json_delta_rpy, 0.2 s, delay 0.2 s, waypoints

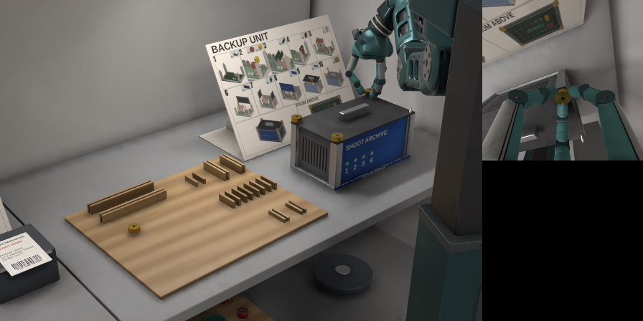R 658 -79 142, -1 -1 -100, -38 -93 1, 23, tips 0 -20 151, 17 10 151, -16 9 152. Base. Camera -926 557 816, 87 -17 -46, -19 -98 -1

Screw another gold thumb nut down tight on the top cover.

{"arm": {"position": {"x": 0.3, "y": -0.3, "z": 0.6}, "rotation": {"roll": 0.3, "pitch": -0.4, "yaw": -15.0}, "grip": 0.03, "thumb": {"thumb_x": 0.0, "thumb_y": 14.0, "thumb_z": -7.0}, "index": {"index_x": -19.0, "index_y": -11.0, "index_z": -11.0}, "middle": {"middle_x": 19.0, "middle_y": -11.0, "middle_z": -12.0}}}
